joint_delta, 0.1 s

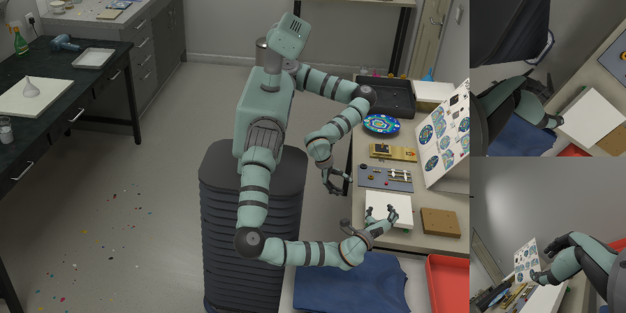R joints -2 62 -10 105 -19 46 131, 413 -270 1033, 1 100 0, 97 -1 26, 42, tips 12 12 104, 17 66 105, 3 66 105. L joints 94 7 -88 115 96 -114 -16, 314 -85 963, 89 -5 -45, 45 -3 89, 44, tips 13 -11 105, 18 -68 105, 3 -68 105. Torso joints 285. Base. Camera 193 -1427 2005, -16 80 -58, 98 20 0

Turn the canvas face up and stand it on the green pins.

R500500500500500499501501t500500500i500500500m500500500 L514501506506517497509501t500500500i500500500m500500500 B500500500
